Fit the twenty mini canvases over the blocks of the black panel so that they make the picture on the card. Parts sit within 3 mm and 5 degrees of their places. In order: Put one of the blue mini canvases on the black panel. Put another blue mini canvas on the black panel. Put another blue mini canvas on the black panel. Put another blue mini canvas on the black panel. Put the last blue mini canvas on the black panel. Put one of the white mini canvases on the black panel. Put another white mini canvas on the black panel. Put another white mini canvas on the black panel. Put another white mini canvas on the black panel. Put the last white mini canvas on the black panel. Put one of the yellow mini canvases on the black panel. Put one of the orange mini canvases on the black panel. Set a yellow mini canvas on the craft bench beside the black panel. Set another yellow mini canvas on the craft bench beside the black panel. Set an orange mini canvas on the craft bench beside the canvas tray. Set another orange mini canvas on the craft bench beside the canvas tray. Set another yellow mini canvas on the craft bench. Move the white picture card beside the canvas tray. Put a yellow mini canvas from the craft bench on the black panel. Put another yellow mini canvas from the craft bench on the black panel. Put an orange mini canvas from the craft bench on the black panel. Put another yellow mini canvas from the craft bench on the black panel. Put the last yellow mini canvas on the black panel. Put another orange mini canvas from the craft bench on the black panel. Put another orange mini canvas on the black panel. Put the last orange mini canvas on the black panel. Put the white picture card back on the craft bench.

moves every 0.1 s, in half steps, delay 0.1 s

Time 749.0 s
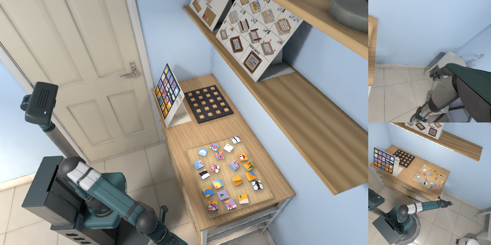C549 R481750290500600501584500446096t515488623i521606624m504606625e380683348

hold
R500496500
R500488500e500490500
R500478500e500476500
R500468500e500464500
R500458500e500458500
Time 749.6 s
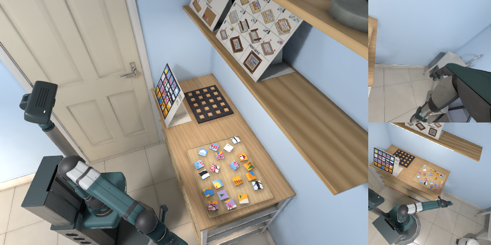C549 R481748290501600501584500446096t515488623i521606624m504606625e380681348

R500448500e500456500
R500446500e498456500
R500452500e500456500
R500454500e500456500
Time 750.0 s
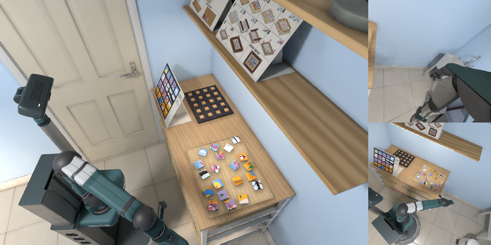C549 R481738290501600501584500446096t515488623i521606624m504606625e380672348

R500454500e500456500
R500458500e500456500
R500458500e500456500
R500456500e500456500
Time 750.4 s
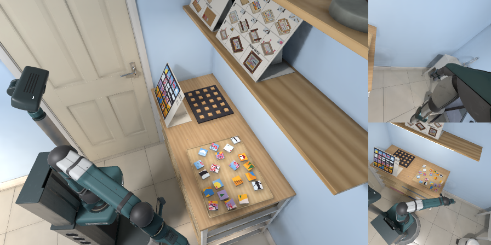C549 R481729290501600501584500446096t515488623i521606624m504606625e380663348

R500456500e500456500
R500456500e500456500
R500458500e500456500
R500456500e500456500
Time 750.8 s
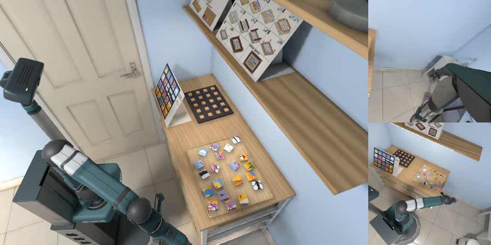C549 R481720290500600501584500446096t515488623i521606624m504606625e380654348

R500456500e500456500
R500456500e500456500
R500456500e500456500
R500456500e500456500
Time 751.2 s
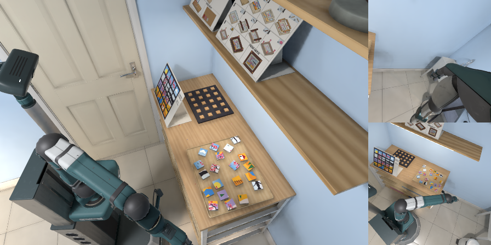C549 R481711290500600501584500446096t515488623i521606624m504606625e380645348

R500456500e500456500
R500458500e500456500
R500466500e502456498
R500476500e502462498
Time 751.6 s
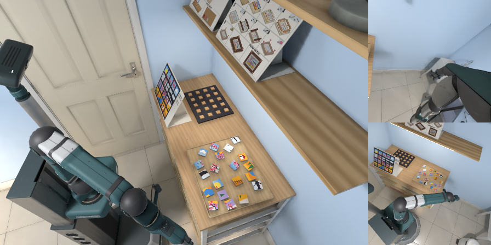C549 R481702290500600501584500446096t515488623i521606624m504606625e380636348

R500488500
hold
hold
hold
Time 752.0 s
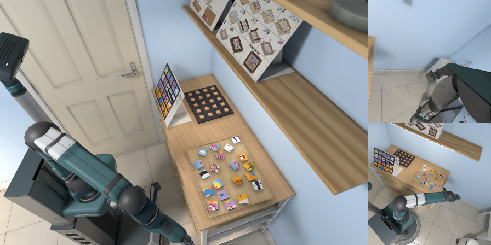C549 R481699290500600501584500446096t515488623i521606624m504606625e380631348

hold
hold
B500500504
B500500510
B500500517
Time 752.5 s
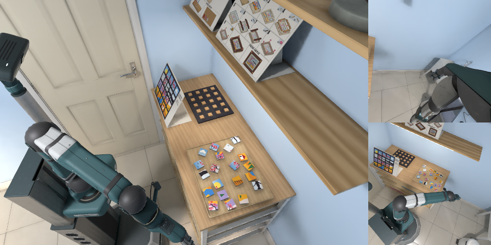C549 R481698291500600501585500447096t515488623i521606624m504606625e380631348

B500500523
B500500530
B500500537
B500500543
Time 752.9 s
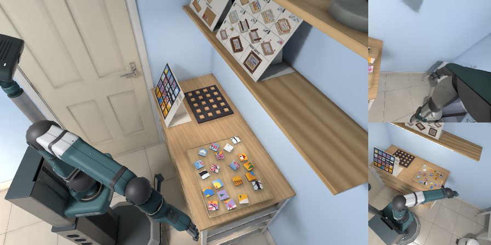C549 R485698300500600501588500453096t515488623i521606624m504606625e380631349

R499498502 B500500549
B500500554
B500500559
R502500501 B500500564
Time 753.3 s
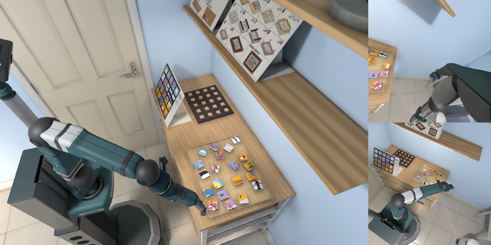C549 R492698319500600501594500466096t515488623i521606624m504606625e380631353

B500500569
B500500574
R499500502 B500500577
B500500581
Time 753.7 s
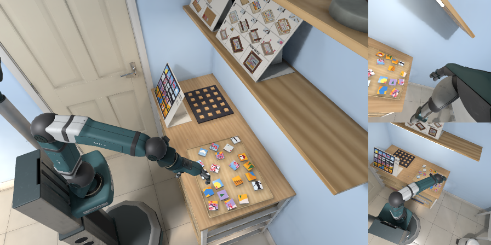C549 R496698347500600501599500486096t515488623i521606624m504606625e380631357

B500500583
B500500585
B500500588
B500500590
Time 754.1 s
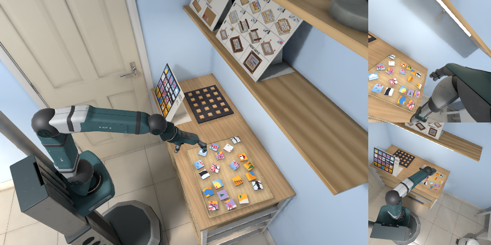C549 R493698380500600501600500510096t515488623i521606624m504606625e378631363

B500500590
B500500590
B500500590
B500500590
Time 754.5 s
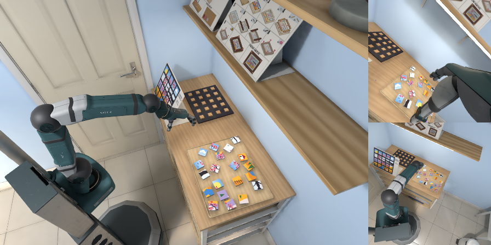C549 R482698414500600501594500535096t515488623i521606624m504606625e375631368

B500500589
B500500587
B500500585
B500500582
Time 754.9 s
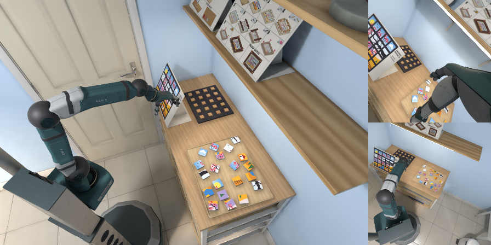C549 R462698443499600501582500557096t515488623i521606624m504606625e371631372

B500500579
B500500575
B500500571
B500500566
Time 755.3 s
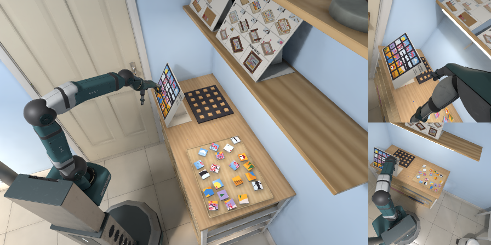C549 R440698464499600501567500574096t515488623i521606624m504606625e366631375

B500500562
B500500557
R500500500 B500500551
B500500545
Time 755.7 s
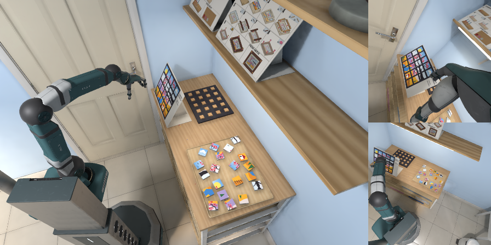C549 R419698477499600501554500584096t515488623i521606624m504606625e362631376

B500500539
B500500532
R502500501 B500500526
B500500520
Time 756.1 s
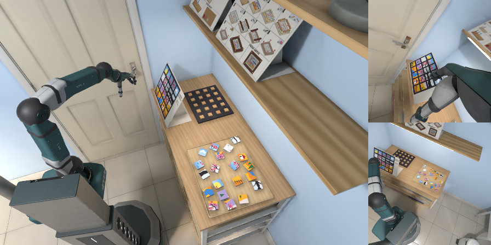C549 R406698483499600500544500590096t515488623i521606624m504606625e359631376

B500500513
R501500498
B504500501
B513500500
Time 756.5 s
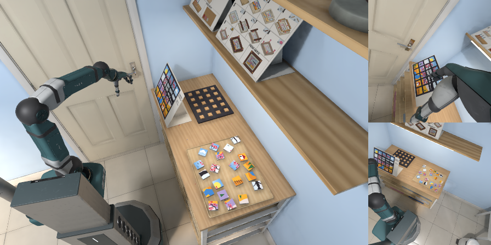C549 R402698484499600500542500591096t515488623i521606624m504606625e358631376

B525500500
B536500500
B545500500
R501500503 B553500500
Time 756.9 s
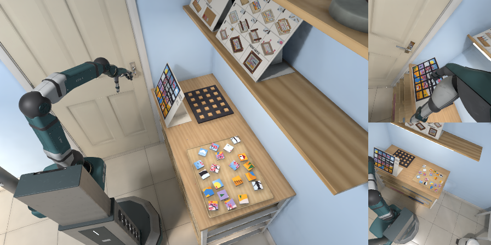C549 R400698495499600500541500591096t515488623i521606624m504606625e357631385

B561500501
B566500501
B570500501
B571500501
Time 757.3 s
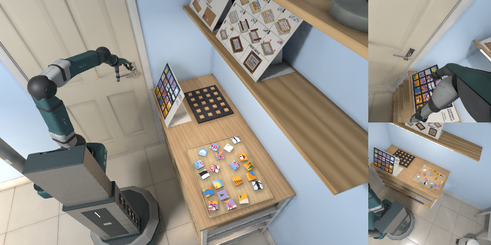C549 R395698520499600500541500591096t515488623i521606624m504606625e353631409

B571500501
B568500501
B564500500
B557500500
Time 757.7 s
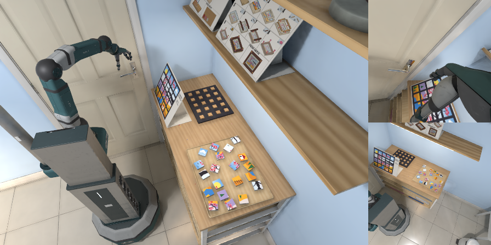C549 R390699549499600500541500591096t515488623i521606624m504606625e348631437

B549500500
B540500501
B530500501
B519500500
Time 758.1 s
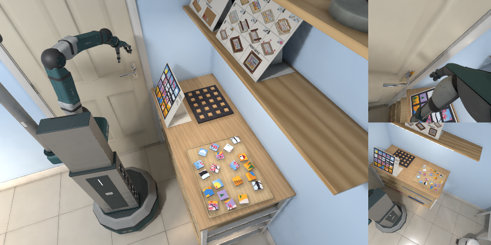C549 R387699568499600500541500591096t515488623i521606624m504606625e344631458

hold
B502500496
B502500489
B504500480
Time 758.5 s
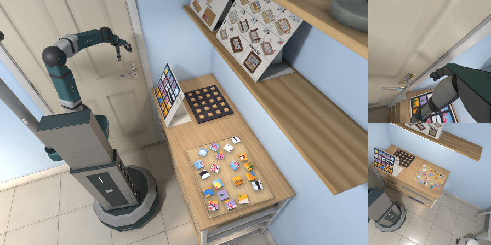C549 R387698570499600500542500591096t515488623i521606624m504606625e344631463

B506500471
B508500464
R503498499 B510500457
R502500501 B511500450
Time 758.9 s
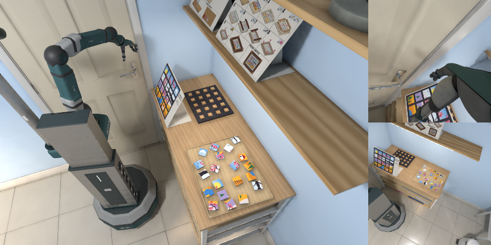C549 R398698569499600500549500587096t515488623i521606624m504606625e345631465

B513499443
B514499437
B515499433
B516499428
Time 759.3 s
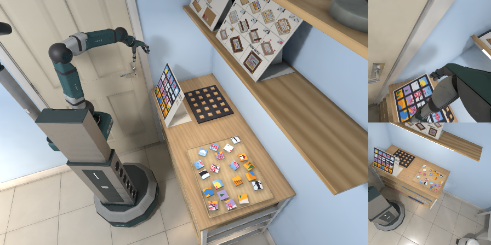C549 R418698563499600500563500578096t515488623i521606624m504606625e349631469

R502500498 B518499423
B519499419
B519498416
B519498413
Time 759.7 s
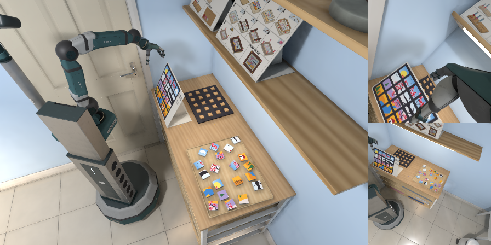C549 R444698551500600501579500562096t515488623i521606624m504606625e355631474

B520498413
B520498413
B520498412
B520498412
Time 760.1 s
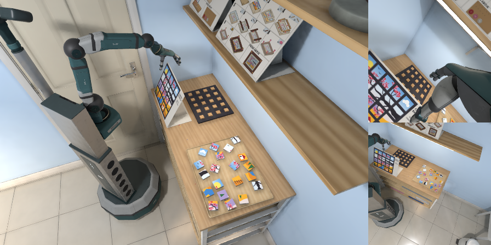C549 R468698530500600501592500540096t515488623i521606624m504606625e363631478

B520498414
B519498416
B518498420
B518498423
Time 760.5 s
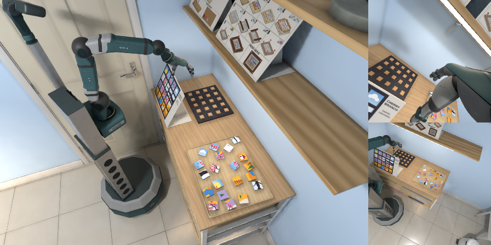C549 R486698504500600501599500516096t515488623i521606624m504606625e371631480

B517499428
R500500500 B515499433
B514499437
B513499442
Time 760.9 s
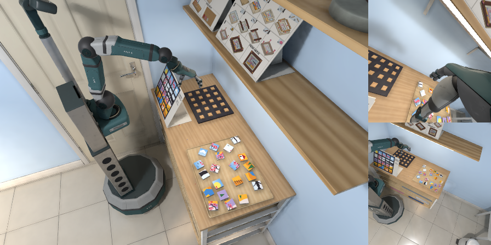C549 R496698481500600501600500496096t515488623i521606624m504606625e379631480

B511499449
B509499457
B508499464
B507499471
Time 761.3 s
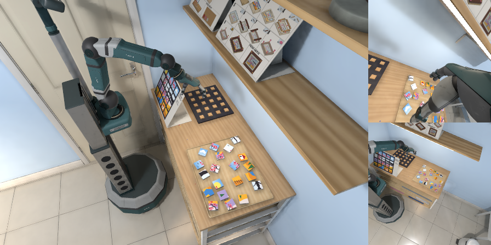C549 R500698463500600501598500482096t515488623i521606624m504606625e384631479

R501500503 B505499479
B503499487
hold
hold
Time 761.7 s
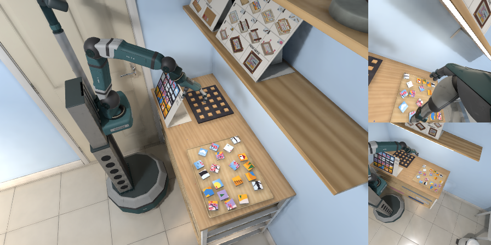C549 R501698457500600501597500477096t515488623i521606624m504606625e386631478

hold
B500500500 E497502
E478514
E449534
E420553
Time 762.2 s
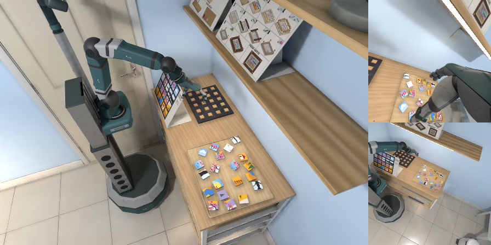C549 R501698457500600501597500477096t515488623i521606624m504606625e386631478

E407562
E416556
E444537
hold
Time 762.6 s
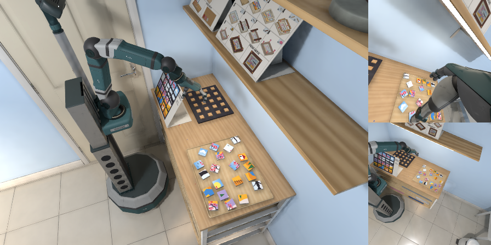C549 R501698457500600501597500477096t515488623i521606624m504606625e386631478

hold
hold
hold
hold
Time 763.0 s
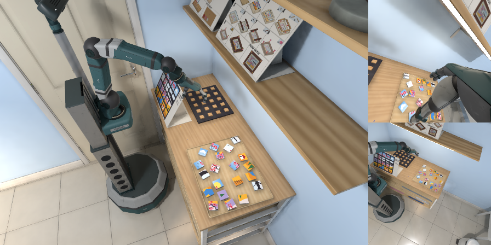C549 R501698457500600501597500477096t515488623i521606624m504606625e386631478

hold
B501500500
B507500500
B514500500
B515500501
hold
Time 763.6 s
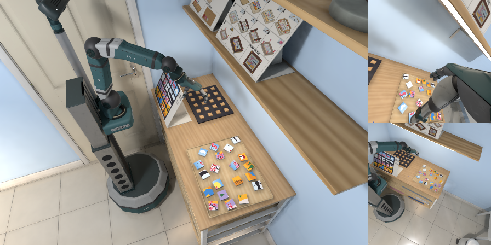C549 R503698457500600501597500477096t515488623i521606624m504606625e389631479

hold
hold
hold
hold
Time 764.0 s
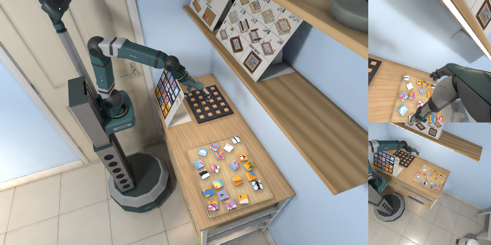C549 R504698458500600501597500477096t515488623i521606624m504606625e391631480

B500500500
Ri498500500m500487500
Ri496500500m500461491
Ri495500500m501443468
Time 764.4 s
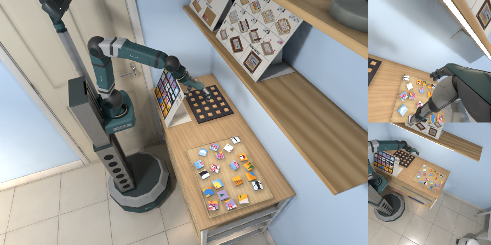C549 R505698459500600501597500477096t515488623i521606624m504604625e391631480

Rm502452453
Ri498500500m502475459
hold
Rm501499492
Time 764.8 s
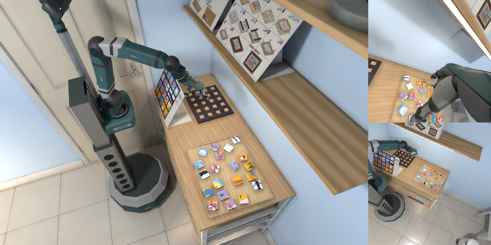C549 R505698459500600501597500477072t515488623i516604624m506545582e391631480

hold
R502506498t500509501i499491501m500500499
R506522497502502500500t500512501i499489501
R515550493502506498500t500514501i500487501
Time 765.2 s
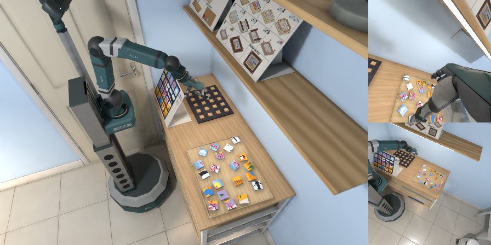C549 R505699458500600501597500477069t515489623i516603624m507544574e391631480

R523586488504508498500t500512500i500487500
R532614485506510499500t500509500i500493500
R536630484508512499500t500508500i500492500m500500499
R538634482508514497500t500503500i500497500m500499500
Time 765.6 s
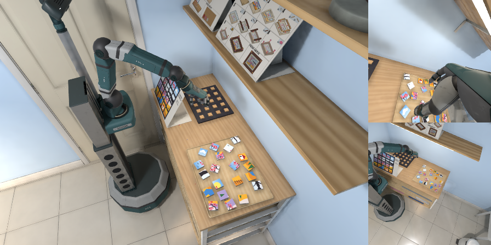C549 R509714457501600504596500472045t515505624i515587625m506544574e399633478

R536636482507514495500t500508500i500491500m500500499
R538634482507512495500t500501500i500499500m500500501
R538636482506512497500t500507500i500493500m500500499
R538636482506512497500t500499500i500503500m500500501
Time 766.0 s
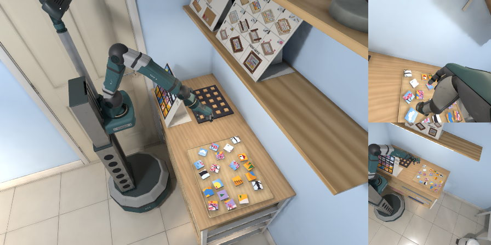C549 R517742453503600509593500463035t515512624i515580625m506544574e417639473

R536636482507512495500i500502500
R536636482507512495500
R538634480507512495500
R534624481507512495500
